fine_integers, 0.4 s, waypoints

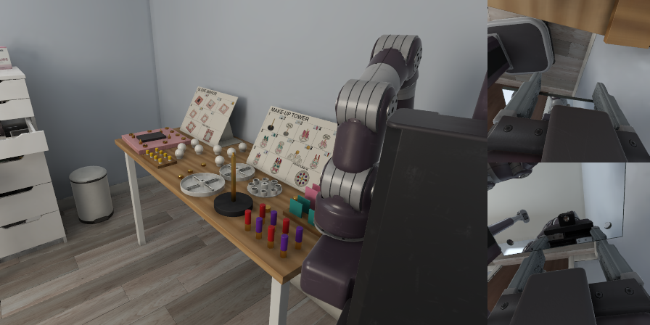R 328 -82 121, 2 8 -100, 96 -27 0, 80. L 392 136 124, -2 -8 -100, 96 -27 0, 80. Base. Camera -547 56 600, 77 51 -40, 56 -83 1
32832,-8231,12106,-24626,-18683,-929,8009,39196,13648,12413,24603,18671,-977,8019,0,0,0

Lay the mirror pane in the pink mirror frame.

33395,-7623,12321,-24599,-18554,-1247,8000,38934,12996,12359,24495,18588,-1276,8000,-302,5,0
